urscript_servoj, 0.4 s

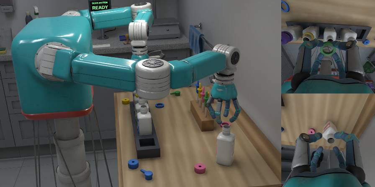R joints 75 50 -65 73 -94 91 -107, 560 -287 184, 0 0 -100, 81 -59 0, 45, tips 0 -29 123, 29 0 123, 0 29 123, -29 0 123. L joints 93 25 -75 111 -86 87 62, 315 -3 217, 0 0 -100, 75 -67 1, 35, tips 0 24 122, 24 0 122, 0 -24 122, -24 0 122. Torso joints 531. Base. Camera 209 -1342 730, 7 92 -38, 99 -9 -5
servoj([1.3038, 0.8732, -1.1373, 1.2678, -1.6339, 1.5823, -1.8654]) # right
rq_move(163) # right
set_thumb([0.000, -0.029, 0.123]) # right
set_index([0.029, 0.000, 0.123]) # right
set_middle([0.000, 0.029, 0.123]) # right
set_ring([-0.029, 0.000, 0.123]) # right
servoj([1.6217, 0.4395, -1.3016, 1.9341, -1.5078, 1.5169, 1.0830]) # left
rq_move(184) # left
set_thumb([0.000, 0.024, 0.122]) # left
set_index([0.024, 0.000, 0.122]) # left
set_middle([0.000, -0.024, 0.122]) # left
set_ring([-0.024, 0.000, 0.122]) # left
set_torso([0.531])
set_base([0.000, 0.000, 0.0000])

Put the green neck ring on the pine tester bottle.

servoj([1.3037, 0.8612, -1.1424, 1.1963, -1.6398, 1.5703, -1.9267]) # right
set_index([0.030, 0.000, 0.123]) # right
servoj([1.6385, 0.4065, -1.2926, 1.9403, -1.4976, 1.5189, 1.1251]) # left
rq_move(215) # left
set_thumb([0.000, 0.010, 0.116]) # left
set_index([0.002, 0.000, 0.112]) # left
set_middle([0.000, -0.004, 0.111]) # left
set_ring([-0.002, 0.000, 0.111]) # left
set_base([0.000, 0.000, 0.0001])
